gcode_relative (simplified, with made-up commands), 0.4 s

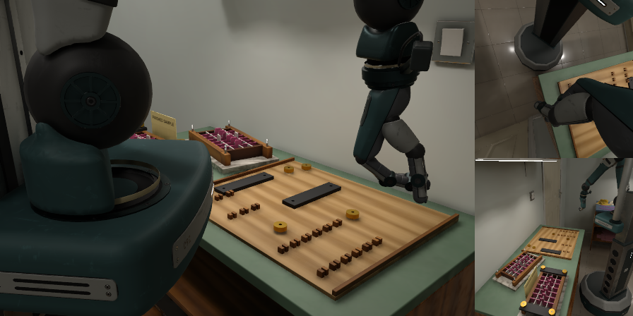R 420 133 1045, 70 -9 -71, -68 23 -69, 0, tips 47 48 118, 20 41 118, 5 40 110. Base. Camera 248 -379 1254, -11 94 -33, 99 12 -1

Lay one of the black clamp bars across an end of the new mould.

G91 G1 X0.2 Y1.1 Z0.7
M100 (base) -0.1 0.0 12.8
